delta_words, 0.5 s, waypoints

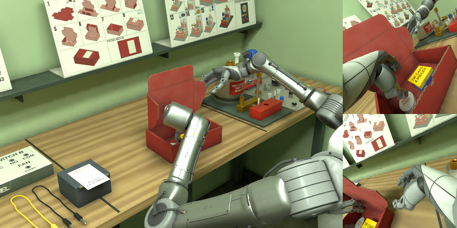R 130 633 1558, -67 52 -54, -62 1 78, 46, tips 14 20 134, 25 81 135, 6 82 135, -11 83 131. L 6 703 1350, -3 91 42, 7 42 -90, 67, tips 12 -10 134, 25 -92 136, 6 -92 135, -11 -93 131. Base. Camera 1573, -1 43 90, 100 2 0

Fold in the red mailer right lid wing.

R left 8 down 1 away 7 cw 1 tipleft 1 open 1t500500500i500500500m501500500r500500500 L left 3 down 30 away 4 tipaway 0 open 1t500500500i500500500m500500500r500500500 B500500500
